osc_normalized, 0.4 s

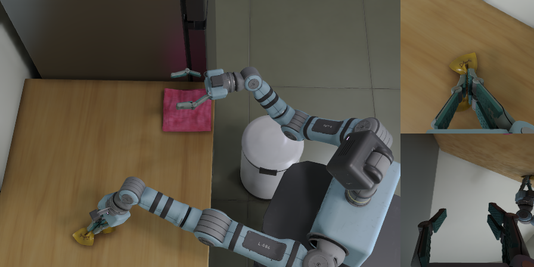R 619 -113 1080, 78 62 8, -58 76 -29, 85. L 669 340 931, 42 43 -80, 83 -54 14, 2. Camera 109 625 2555, 23 -39 -89, -89 -45 -4

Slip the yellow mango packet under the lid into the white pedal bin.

[0.000, 0.000, 0.000, 0.000, 0.000, 0.000, -0.42, -0.014, -0.275, 0.352, -0.285, -0.133, 0.129, 0.99]
